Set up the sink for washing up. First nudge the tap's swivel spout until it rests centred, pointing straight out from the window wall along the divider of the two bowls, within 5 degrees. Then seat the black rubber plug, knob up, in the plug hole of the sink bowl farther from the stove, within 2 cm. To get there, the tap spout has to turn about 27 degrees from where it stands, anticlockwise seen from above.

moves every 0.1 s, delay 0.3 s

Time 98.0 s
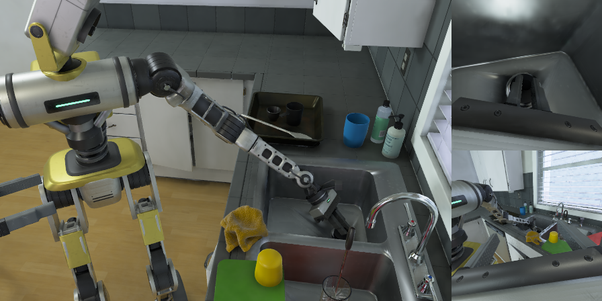C537 R419611374582507556557484419110e335654383 L594732452562564456442500419017e501659495

L495522503502500503500
L495523503
hold
hold
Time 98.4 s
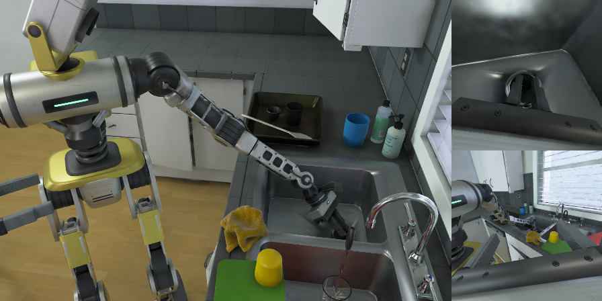C537 R418611374582507556557484419110e335654383 L594733452562564455442500419017e501660491

L497515502502499503500
L499508501501499501500
L500504500
L500503500501500501533
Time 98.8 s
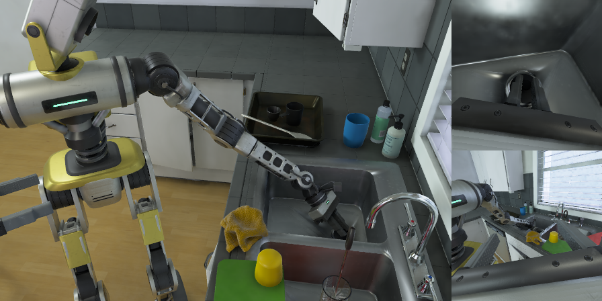C537 R417612374582507556557484419110e335654383 L594733452563563455442500419017e501660491

L500502500
hold
hold
L500499500
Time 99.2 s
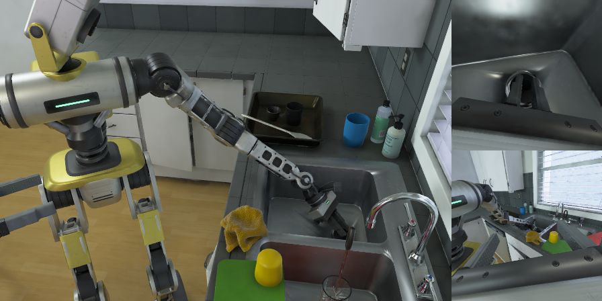C537 R419612374582507556557484419110e335654383 L594733452563564455442500419022e500660493

L499494501e498498508
L498486502500500500505e498494518
L497477503e500487529
L494471504500500500516e499484534
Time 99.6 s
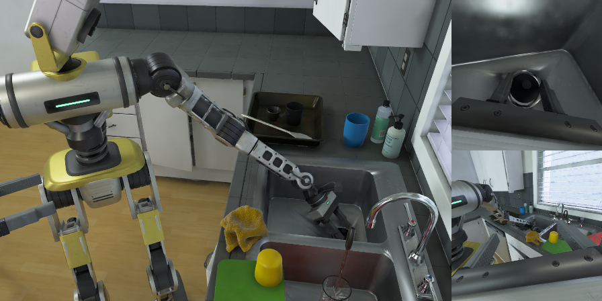C537 R419611374582507556557484419110e335654383 L594733452562564455442500419050e501660495

L490465505e490488534
L488459507499500501518
L487456510
L487456510500500500515
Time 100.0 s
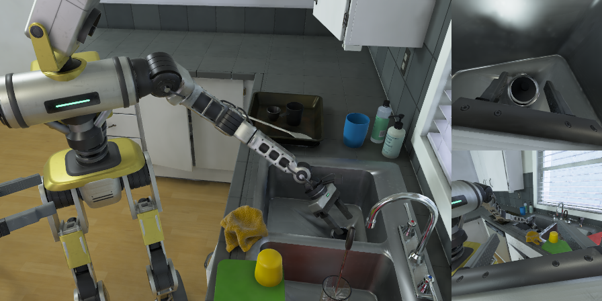C537 R419611374582507556557484419110e335654383 L593725454562564456442501419071e500655505

L487458509
L488462508500500500506
L491472506
L495482504
